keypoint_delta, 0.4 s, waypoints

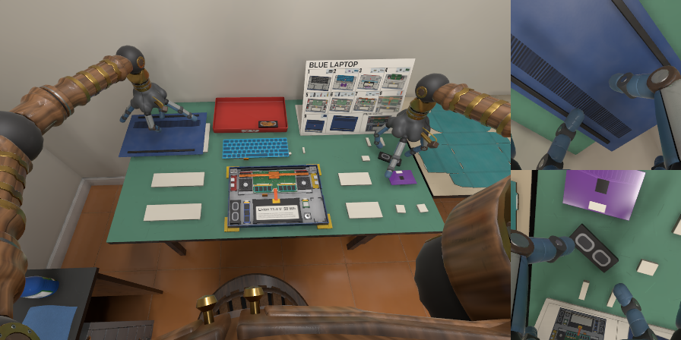R 544 749 559, 9 100 -5, -88 10 47, 79, tips 0 -50 179, 146 0 157, 0 50 179, -146 0 157. L -398 737 689, -1 100 0, 3 0 -100, 54, tips 0 37 179, 146 0 157, 0 -37 178, -146 0 157. Base. Head -10 58. Camera 816, 0 85 52, 100 0 0

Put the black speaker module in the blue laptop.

R501519499504499497496500502t500500500i499500500m500501500r501500500 L500500500500500496499500505t500500500i500500501m500500500r500500500 B500500500
